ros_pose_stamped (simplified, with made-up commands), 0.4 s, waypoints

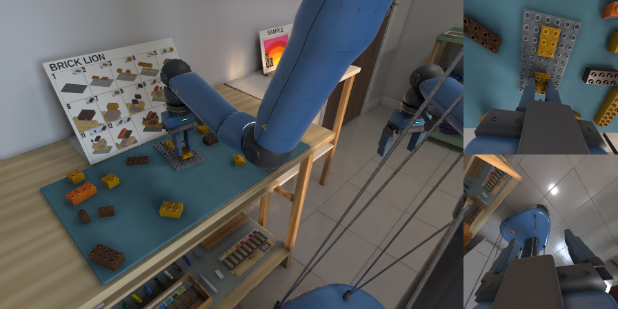R 246 -251 40, 0 0 -100, -21 -98 0, 94. L 490 343 47, 0 0 -100, 21 -98 0, 24. Camera -216 516 539, 74 -34 -58, -41 -91 2
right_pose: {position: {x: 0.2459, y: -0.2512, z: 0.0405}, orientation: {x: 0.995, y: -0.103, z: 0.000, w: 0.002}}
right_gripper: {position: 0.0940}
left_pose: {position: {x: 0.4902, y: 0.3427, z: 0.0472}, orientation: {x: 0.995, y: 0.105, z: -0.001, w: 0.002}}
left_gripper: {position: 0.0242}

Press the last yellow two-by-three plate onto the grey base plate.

right_pose: {position: {x: 0.2459, y: -0.2516, z: 0.0404}, orientation: {x: 0.995, y: -0.104, z: 0.000, w: 0.002}}
left_pose: {position: {x: 0.4897, y: 0.3431, z: 0.0449}, orientation: {x: 0.995, y: 0.103, z: -0.001, w: 0.002}}
left_gripper: {position: 0.0005}
